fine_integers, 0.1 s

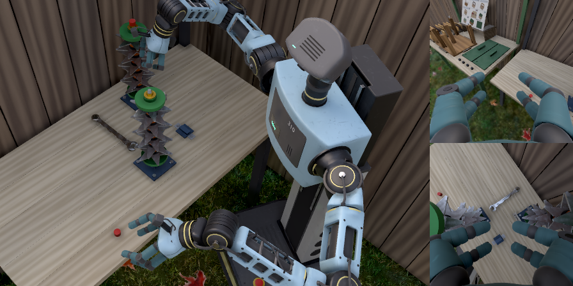R 413 -405 342, 39 -4 -92, -12 -99 -1, 28, tips 19 -22 109, 19 22 109, -19 22 109, -19 -22 109. L 605 217 400, 78 -38 -50, -44 -90 0, 54, tips 19 35 131, 19 -35 131, -19 -35 131, -19 35 131. Base. Camera 656 730 1429, -25 -56 -79, -94 34 5
41316,-40520,34216,30555,-1831,6210,2827,1857,-2210,10935,1857,2237,10905,-1857,2203,10859,-1857,-2224,10900,60519,21651,39970,24749,-5709,14276,5394,1857,3526,13091,1857,-3488,13086,-1857,-3523,13097,-1857,3522,13109,0,0,0

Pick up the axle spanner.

39381,-42123,27773,29555,-4487,6999,2826,1857,-2213,10930,1857,2240,10895,-1857,2257,10811,-1857,-2287,10924,60501,21684,39977,24746,-5689,14287,5368,1857,3530,13088,1857,-3496,13080,-1857,-3486,13094,-1857,3497,13117,4,-8,4
